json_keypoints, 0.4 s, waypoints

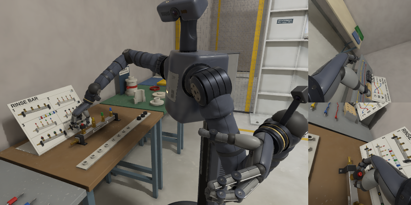R 547 -319 93, -2 1 -100, 95 33 -1, 34, tips 15 22 125, 23 71 126, 7 71 125, -10 40 66, -22 39 59. L 221 495 362, 95 -30 5, -29 -90 33, 96, tips 15 12 123, 21 -106 124, 4 -106 125, -13 -107 122, -28 -104 102. Base. Camera 385 766 575, -22 -92 -33, -97 25 -3
{"right": {"points": [548.9, -320.7, 212.8, 521.3, -328.3, 93.2, 572.6, -310.6, 92.5], "thumb": [14.8, 22.1, 124.6], "index": [23.4, 71.5, 125.8], "middle": [6.7, 71.3, 125.0], "ring": [-9.9, 40.1, 65.8], "little": [-21.6, 39.5, 59.0]}, "left": {"points": [106.6, 530.9, 356.2, 203.9, 443.5, 381.5, 238.1, 547.3, 342.7], "thumb": [15.0, 12.0, 123.1], "index": [21.1, -105.6, 124.2], "middle": [4.0, -106.2, 125.3], "ring": [-12.6, -106.9, 121.5], "little": [-28.2, -104.4, 102.2]}, "base": [0.0, 0.0, 0.000]}

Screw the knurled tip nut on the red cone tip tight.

{"right": {"points": [548.7, -321.1, 212.4, 526.5, -325.4, 92.7, 567.1, -313.8, 92.2], "thumb": [14.7, 26.3, 124.2], "index": [23.4, 62.8, 125.9], "middle": [6.7, 65.0, 125.6], "ring": [-9.9, 40.1, 65.7], "little": [-21.5, 39.9, 57.9]}, "left": {"points": [106.1, 530.9, 356.0, 203.5, 443.5, 381.3, 237.7, 547.4, 342.6]}}
